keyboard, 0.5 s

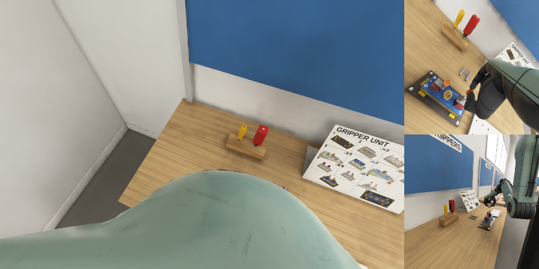R 297 772 73, 6 99 -8, 32 6 94, 3, tips 22 38 129, 25 67 131, 8 53 77, -14 51 68. Base. Camera 942, 0 86 51, 100 0 0

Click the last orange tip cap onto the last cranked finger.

> d4 f19 s7 x3
